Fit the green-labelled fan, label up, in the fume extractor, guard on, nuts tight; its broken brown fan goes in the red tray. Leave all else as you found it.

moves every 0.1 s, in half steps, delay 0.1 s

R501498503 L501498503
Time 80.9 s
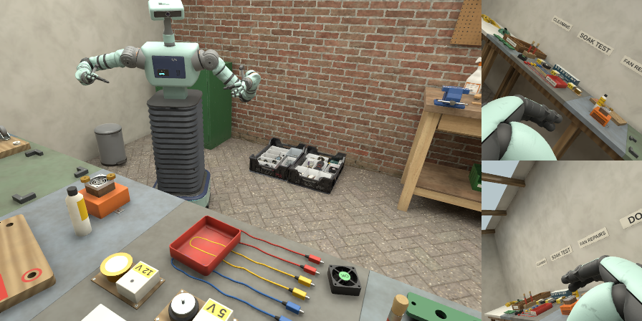C528 R330580624593520470480457412081t513490603i518589604m503590605e267580725 L491587611410521461459494591081t513510603i518411604m503411605e514617711

R501490503 L501490503e514478512
R499474504e496466499 L499472504e537436527
R501458506497500501500e494444498 L499456504497500501500e545406533
R501448506e495436497 L501448506e542398528
R499448504e495438497 L501450503500500500500e533404520
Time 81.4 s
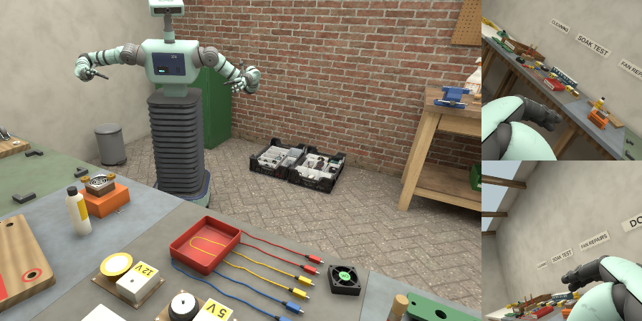C528 R330573624593520469480456412081t513490603i518589604m503590605e266573725 L491581611410521461459495591081t513510603i518411604m503411605e521605716

R499456502e496442495 L500456500e523416513
R499464497e497446493 L500464500e517424511
R499476497502500501500e497454493 L500478500e512436511
Re499472494 Le508462506
L500498500
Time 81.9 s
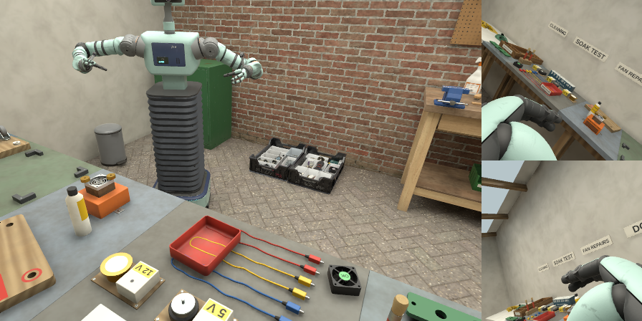C528 R330564624593520470481457412081t513490603i518589604m503590605e265558723 L491572611410521461459495591081t513510603i518411604m503411605e527583720

R500500500
hold
hold
hold
B503502499
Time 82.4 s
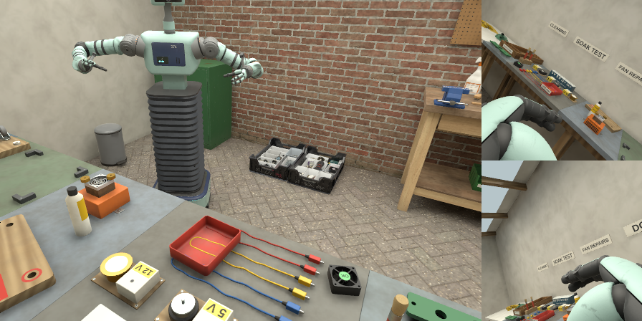C528 R330565624593520470481457412081t513490603i518589604m503590605e265557723 L491572610410521461459494591081t513510603i518411604m503411605e528581720

B508505496
B513508494
B518511492
B523514490
B528517488
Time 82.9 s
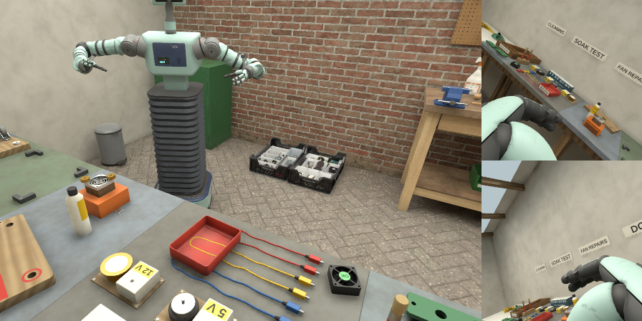C528 R331564619592520468479457412081t513490603i518589604m503590605e268557720 L492572603410521463461495592081t513510603i518411604m503411605e531581712

B533520486
B537522484
B540524482
B544527480
B548529479
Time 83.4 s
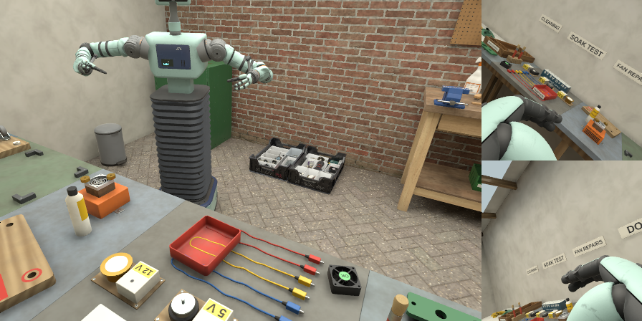C528 R337564603590520462474457414081t513490603i518589604m503590605e279557709 L496572577408521468466495594081t513510603i518411604m503411605e541581686

B551530477
B554532476
R499498497501500498500 B556534475
B558535474
B560535474
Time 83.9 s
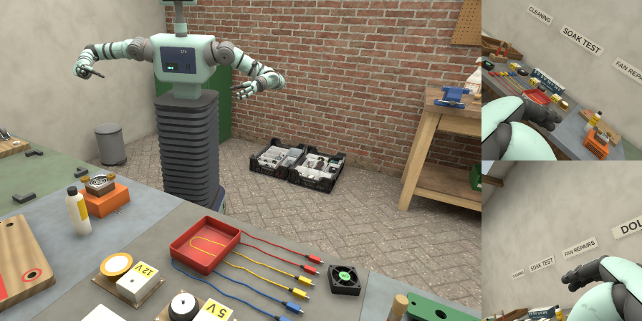C528 R343564580587520454465457416081t513490603i518589604m503590605e294557690 L499572539405521477475495597081t513510603i518411604m503411605e553581645

B561536473
B562537472
B563537472
B563537473
B562537473
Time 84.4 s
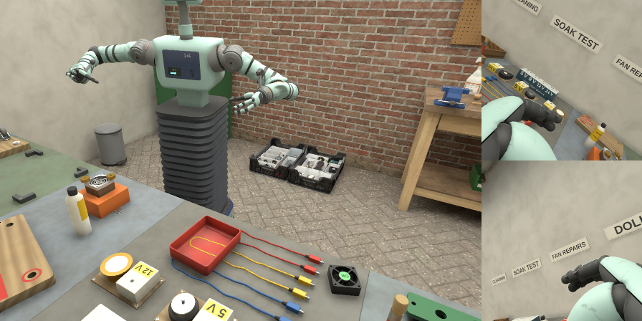C528 R347564552581520445457457420081t513490603i518589604m503590605e310557667 L498572495403521487486495599081t513510603i518411604m503411605e563581595

B561536473
R499496504 B561536473
B559535474
B557533475
B554532476
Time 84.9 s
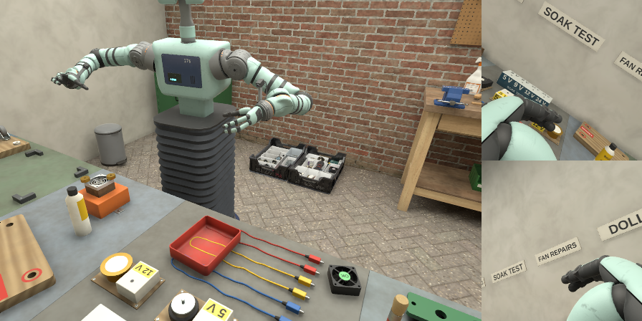C528 R348564524575520437449458425081t513490603i518589604m503590605e323557642 L493572451402521497496494600081t513510603i518411604m503411605e567581544

B551531477
B548529479
B545527481
B541525482
B537522483
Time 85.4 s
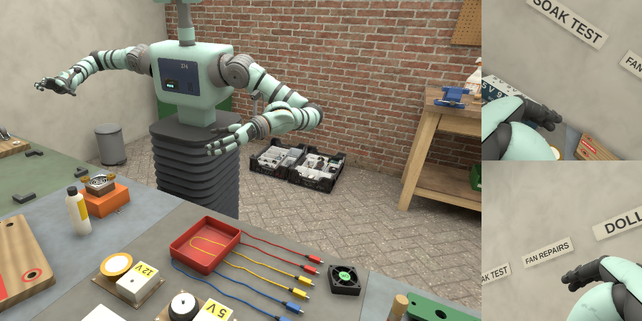C528 R347564501570520431443458430081t513490603i518589604m503590605e332557621 L485572417402521505504494600081t513510603i518411604m503411605e567581503

B533520485
B529517487
B524514490
B519512492
B514509494
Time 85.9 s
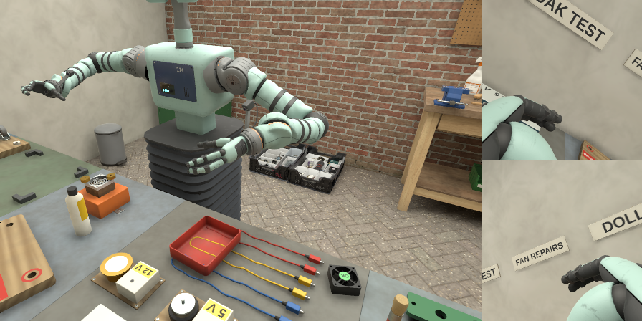C528 R345564487567520428440458432081t513490603i518589604m503590605e337557607 L479572397403521510509494599081t513510603i518411604m503411605e565581476

B509505496
B504502498
hold
hold
hold
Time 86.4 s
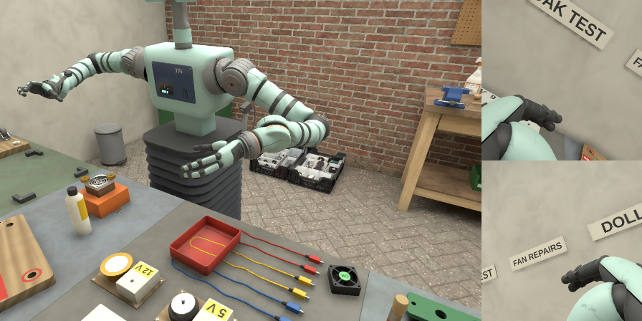C528 R345564485566520427439457433081t513490603i518589604m503590605e338557604 L478572394403521511510495599081t513510603i518411604m503411605e564581470

L500498500501500498500
L501500498
hold
hold
hold
L497496505498502499500
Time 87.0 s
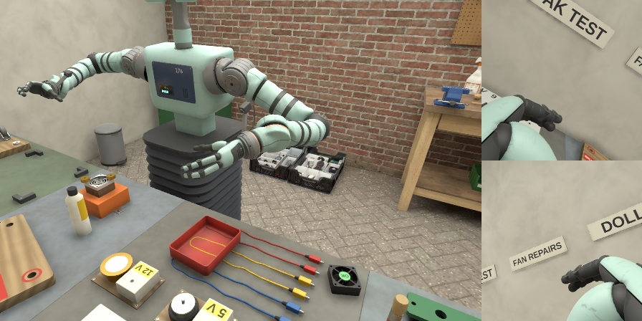C528 R345564485566520427439458433081t513490603i518589604m503590605e338557604 L478572393403522511510494599081t513510603i518411604m503411605e564581470

L469502513497510493500
L424510534492526483500
L389520558487540469500
L382528575482546462500
L404530575481544461500
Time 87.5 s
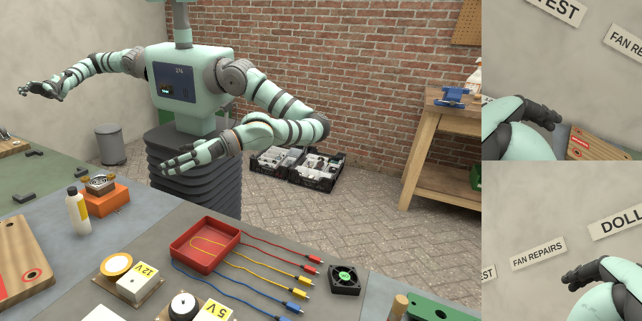C528 R345564485566520427439458433081t513490603i518589604m503590605e338557604 L463575401410535526527498596081t513510603i518411604m503411605e562577461

L439526558482534469500e477466451
L474514535488520482500e489476473
L494502516496508492500
hold
hold
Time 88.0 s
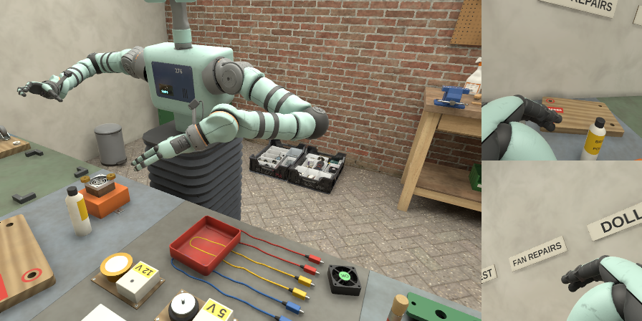C528 R344564485566520427439458433081t513490603i518589604m503590605e338557604 L449582414429558541550500587081t513510603i518411604m503411605e557570450

hold
hold
hold
L502494504
hold
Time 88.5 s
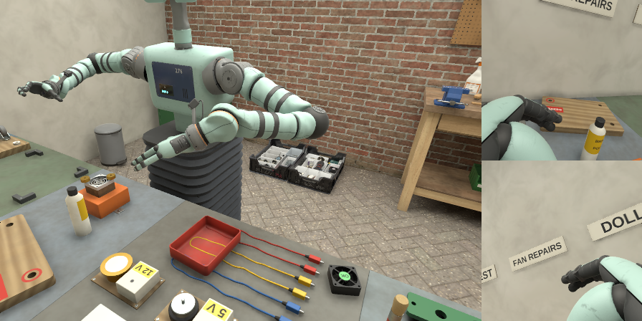C528 R344564485566520427439458433081t513490603i518589604m503590605e338557604 L449582414429558541550500586081t513510603i518411604m503411605e557570450

hold
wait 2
R502500497501500498500
R507504486504500498500
R511510473508500496500
R516514462512500493500
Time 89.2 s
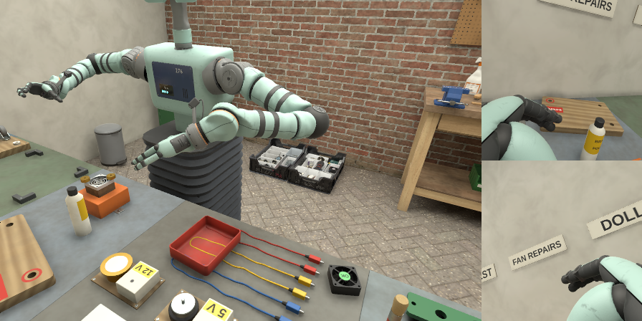C528 R345565484566520428438459433081t513490603i518589604m503590605e337558602 L449582415429558541550500586081t513510603i518411604m503411605e557569450

R524518453516498494500
R533524447521496495500
R541528446524494497500
R547530447529492500500
R548530453531490504500e472484431
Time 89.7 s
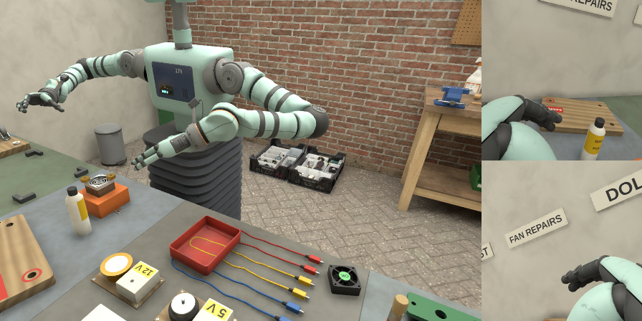C528 R352572470570527433439474425081t513490603i518589604m503590605e330561589 L449582414429558541550500586081t513510603i518411604m503411605e557569450

R547530462532490507500e476480436
R547528474532490510500
R538526482530492513500
R531520490525492512500e487474458
R522514496519492511500e491472467
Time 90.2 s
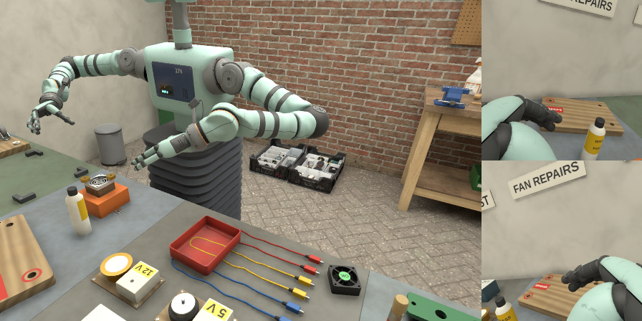C528 R364581461572548450446494416081t513490603i518589604m503590605e324557572 L449582414429558541550500586081t513510603i518411604m503411605e557569450

R513508499513496509500e495480475
R506504502507498504500
hold
hold
hold
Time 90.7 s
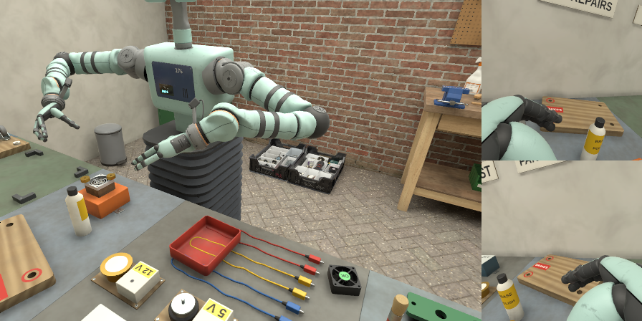C528 R368585460571557459450500413081t513490603i518589604m503590605e323552567 L449582414429557541550500586081t513510603i518411604m503411605e557569450

R502496501
hold
Ri499500500m500489500
Ri497500500m500467492
Ri496500500m501452473
Ri496500500m502460461
Rm502479466
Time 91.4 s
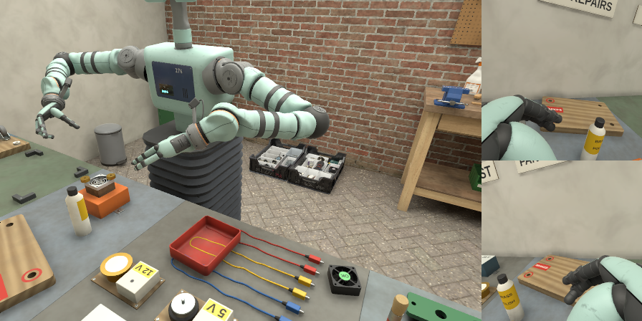C528 R368584460571557459450500413071t513490603i515589604m503557597e323552567 L449582414429557541550500586081t513510603i518411604m503411605e557569450

Rm501494481
hold
hold
R508500498501496506500t500504501i500495501m500500499
R520504492502488511500t500510501i500490501
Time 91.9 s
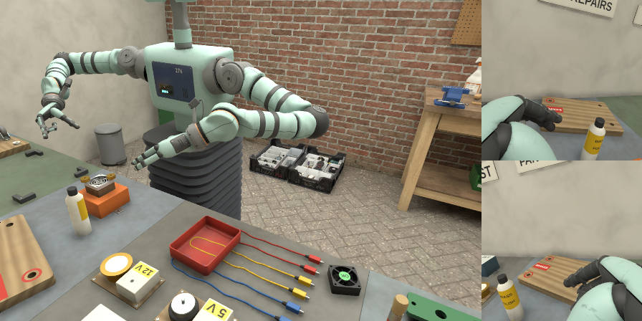C528 R368585460571557459450500413060t513490603i513588604m505537563e323552567 L449582414429557541550500586081t513510603i518411604m503411605e557569450

R536510483503478521500t500512501i500488501
R551516474503470531500t500513500i500491499
R560520468504466537500t500512500i500492499
R566522467505462539500t500512500i500491500
R568522466507460541500t500512500i500489500m500500499
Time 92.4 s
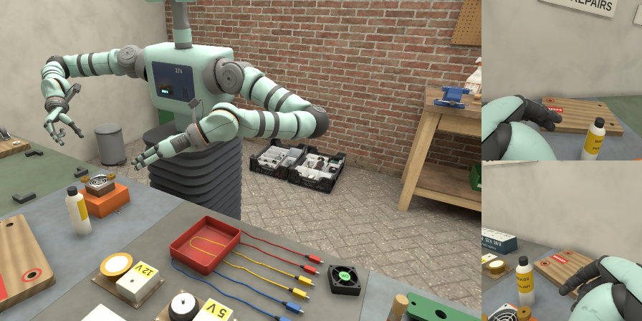C528 R378589454563574476471494405037t513505604i513573605m505537562e322555553 L449582414429558541550500586081t513510603i518411604m503411605e557569450

R570522467505460542500t500501500i500498500m500499500
R570522467505460542500t500499500i500498500m500500501
R569522469504460541500t501515497i502484496m500500499
R564524473499460540500t500501500i500499500m500501500
R557524476498462539500t500499500
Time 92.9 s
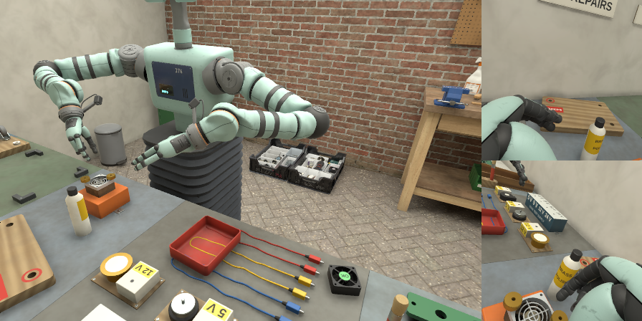C528 R396597445534594500511496401023t513514604i513562605m505536563e329554524 L449582414429558541550500586081t513510603i518411604m503411605e557569450

R548520479493464536500
R539518485490468532500
R524514492492476523500
R514508497494484513500
R507500500497492505500
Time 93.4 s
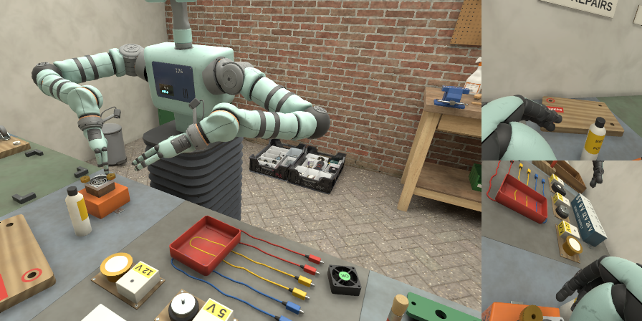C528 R407604439502600501542500409025t513514604i513564605m505537562e339554508 L449582414429557541550500586081t513510603i518411604m503411605e557569450

hold
hold
hold
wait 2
R498496506
hold
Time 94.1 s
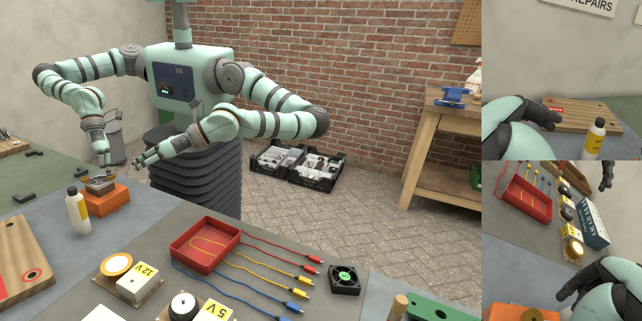C528 R408604439500600500545500411025t513514604i513565605m505537562e340554507 L449582414429557541550500586081t513510603i518411604m503411605e557569450

R498496503
hold
hold
R501496503500542500500
R499496504500584500500
R501496503499598502500
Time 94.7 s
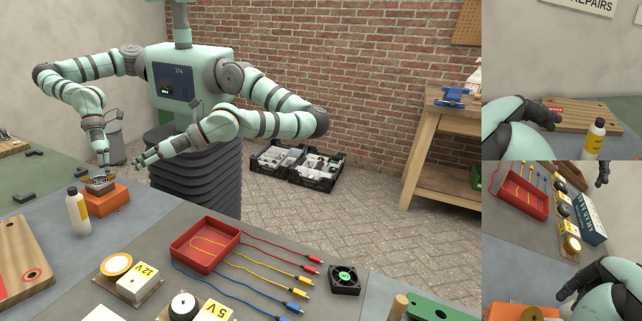C528 R407604439500600501534501406025t513514604i513565605m505537562e340553506 L449582414429557541550500586081t513510603i518411604m503411605e557569450

R502496501499598502500
R501498503499598502500
R501498503499600502500e572456443
R499496502499600502500
R498496503501592503500
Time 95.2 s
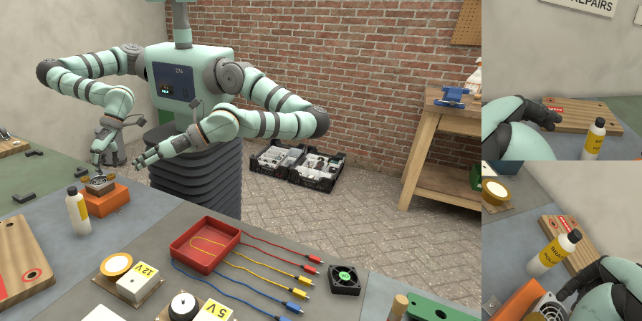C528 R408604439501600500446501416025t513514604i513565605m505537562e354547493 L449582414429557541550500586081t513510603i518411604m503411605e557569450

R499496504501558503500
hold
R498496503
hold
Rt500503500i500498500
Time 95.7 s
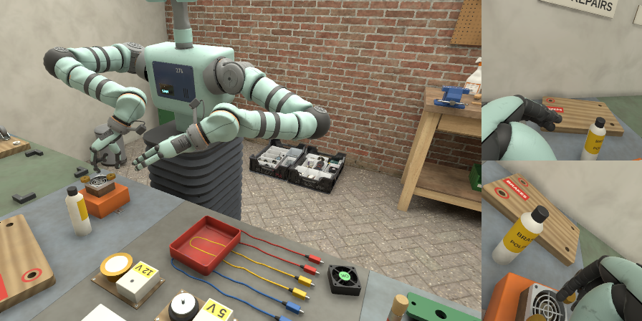C528 R408604439499600500415500448025t513514604i513565605m505537562e365539486 L449582414429557541550500586081t513510603i518411604m503411605e557569450

R501502503t500507499i500493499m500499499
R502508504t500502500i500498500m500499500
R503514507t500508499i500492499m500500499
R502518508498500499500t500499500i500502500m500500501
R500520507
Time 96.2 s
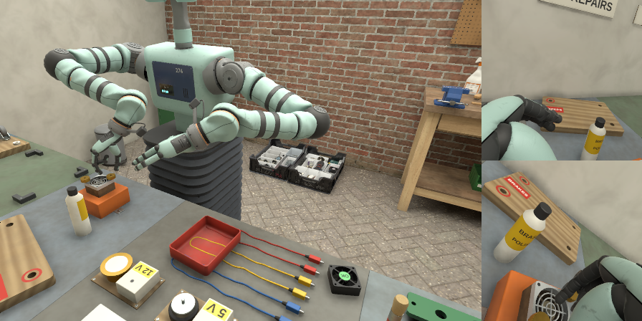C528 R408606440499600500415500447018t513518604i513560605m505536562e366540486 L449582414429557541550500586081t513510603i518411604m503411605e557569450

R501518506t500500501i500499501m500500501
R501512506t500503500i500496500
R499506504t500504500
Rt500505500i500494500
R499498502t500502500i500498500
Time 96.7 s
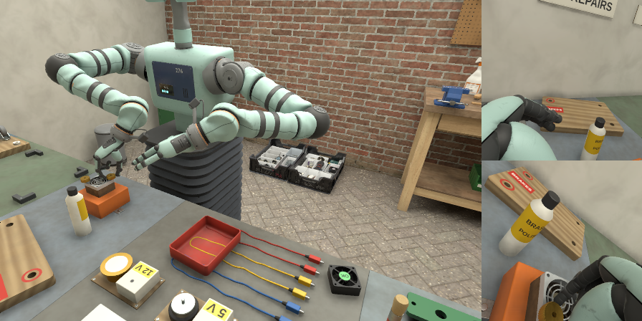C528 R408611440500600500415500447014t513520604i513557605m505536563e366543486 L449582414429557541550500586081t513510603i518411604m503411605e557569450

Rt500511497i501490497m500500498
Rt502521493i503480492m500500497
R499498502500492500500t503528489i504474488
R498498503501456498500i504476489m500500497
R498498503501418498500t504528489i504475489m500500497
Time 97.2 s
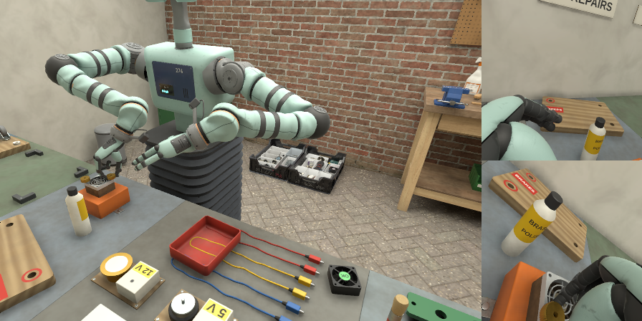C528 R408611440500600500419500442010t512523604i514554605m505536560e365544486 L449582414429557541550500586081t513510603i518411604m503411605e557569450

R498496503500398500500
R498496503498394499500m500500497
R498498503498394499500
R499498502498394499500t501526489i505475489m500500497
R501498503500394500500t499525491i504476490
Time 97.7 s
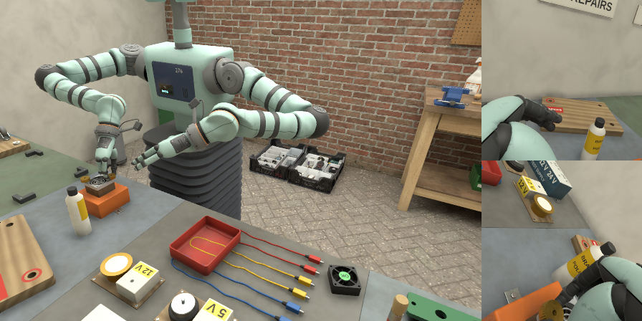C528 R408611440500600501500501400009t516524604i513554605m505537556e346554500 L449582414429557541550500586081t513510603i518411604m503411605e557569450

R499498504501402498500t499518494i503482493
R499496502499440497500t500506498i501493498m500500501
R499496502499488497500t501499500i499500500
R498498503501540498500t501499500i500501500
R499498504500582500500t500498500i500501500
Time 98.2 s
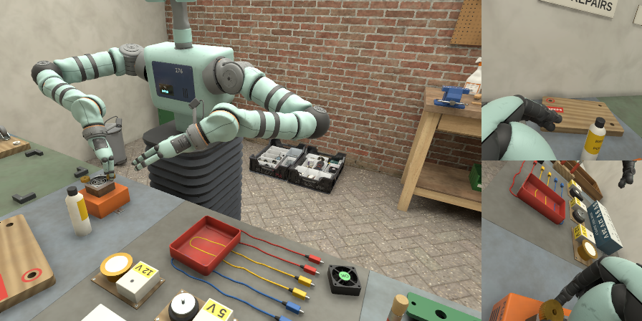C528 R408611440500600501548501412012t516523604i513557605m505537555e340552506 L449582414429557541550500586081t513510603i518411604m503411605e557569450

R501498503500600500500t500498500i500501500
R502496501498606499500t500496500i500502500
R501496503499606502500t500497500e563488441
R501496503499606502500t497502500i500497500m500500507
R499496502501606503500t497504500i500495500
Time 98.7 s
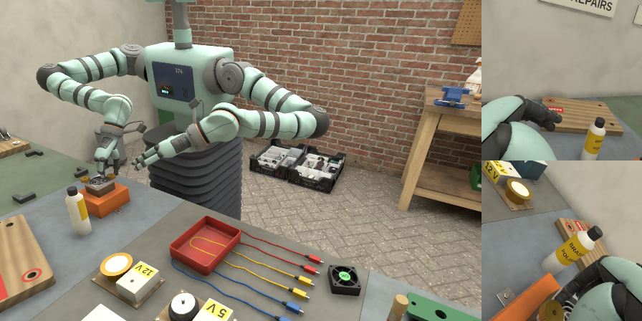C528 R408611440501600501457501410016t516519604i513559605m505537556e350552496 L449582414429557541550500586081t513510603i518411604m503411605e557569450

R499496502501598503500i500495500
R501496503501562503500t500503500
R501496503501522503500t502512497i502489496m500500499
Rt503522493i504479492m500500497
Rt504528489i505474488
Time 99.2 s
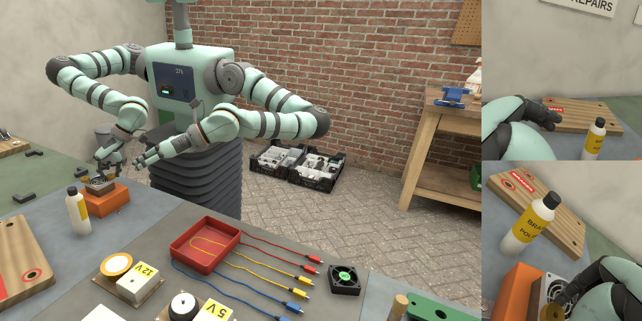C528 R408611440500600500415500447011t512522604i513554605m506537562e365545486 L449582414429557541550500586081t513510603i518411604m503411605e557569450

R498496503500492500500t503526490i503476489m500500497
R501498503500454500500m500500497
R501498503501414498500t503525491i504478491
R498496503499394497500t503524492i502478491m500500497e415546559
R497498505498390499500t503523492i504479491
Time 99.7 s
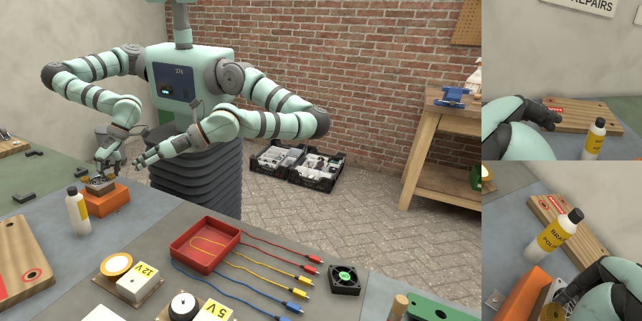C528 R408611440500600501445501416010t513523604i513553605m506537557e357550491 L449582414429557541550500586081t513510603i518411604m503411605e557569450

R498498503498390499500t501522493i503480492m500500497
R501498503500390500500t504521493i497480491
R501498503500390500500i497479491
R495498504501392498500t505519493i502480492m500501499
R495498504501396496500m500501499
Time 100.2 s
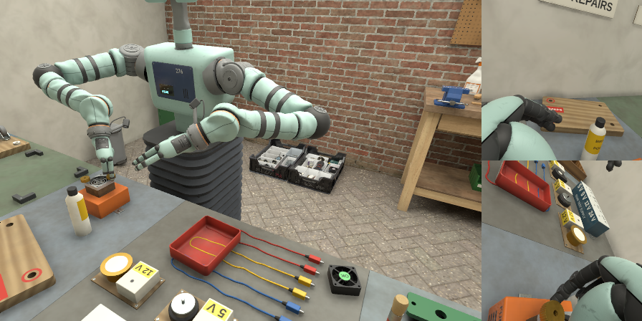C528 R408611440498600501544502410009t512524604i518554605m506537554e341554505 L450582414429557541550500586081t513510603i518411604m503411605e557569450

R496498502499400497500t505519493i499478491
R497496501500398500500i503478492
R499496502501392498500t500518494
R498498503502390497500t498518494i504476491
R499498504501390498500
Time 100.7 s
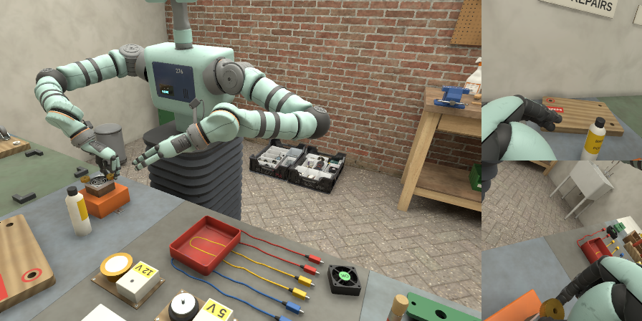C528 R408611440499600500599501488009t517526604i512556605m506538553e344557502 L449582414429557541550500586081t513510603i518411604m503411605e557569450

R499496504500388500500t498517494i502477491
R499496504502390501500t503516495i497476490
R498496503500424500500t504507499i498489497
Rt501500500i505500501
R498496503501528503500i504501500
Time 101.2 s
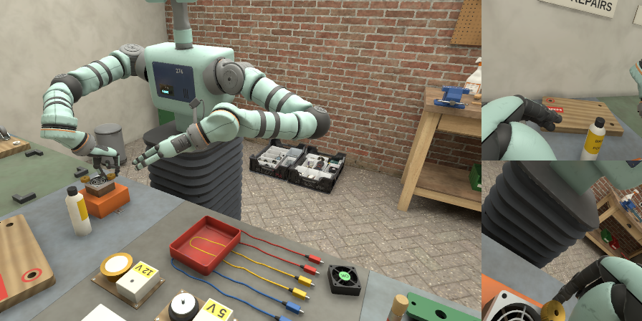C528 R408611440501600500574500567010t512524604i515556606m506538553e363559489 L450582414429557541550500586081t513510603i518411604m503411605e557569450

R498498503501576503500t500499499i503502500e439502536
R497498505500602500500t501498500i503502500
R497496505500610500500t501496500i502503500
R501496503500612500500
R502496501498614499500t500498500
